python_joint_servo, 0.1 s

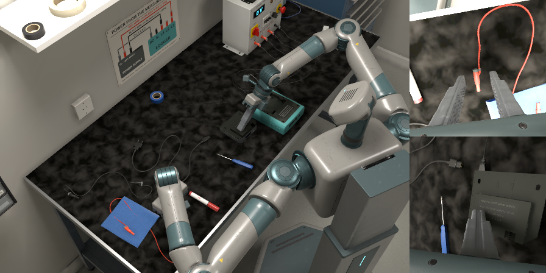R joints 108 10 -106 109 -74 42 -109, 469 176 61, -7 52 -85, 35 -79 -51, 0. L joints 101 122 -83 132 -83 106 -144, 198 592 53, 0 0 -100, -43 90 0, 44. Torso joints 635. Base. Camera -600 790 1501, 59 -25 -77, -42 -91 -3
right.servo_j([1.882, 0.177, -1.844, 1.897, -1.286, 0.729, -1.909])
right.gripper.move(0.000)
left.servo_j([1.755, 2.128, -1.448, 2.308, -1.454, 1.843, -2.505])
left.gripper.move(0.044)
torso.move(0.635)
base.move(0.000, 0.000, 0.000)

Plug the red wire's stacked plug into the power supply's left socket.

right.servo_j([1.874, 0.167, -1.859, 1.893, -1.305, 0.720, -1.899])
left.servo_j([1.705, 2.137, -1.478, 2.316, -1.482, 1.772, -2.511])
left.gripper.move(0.032)
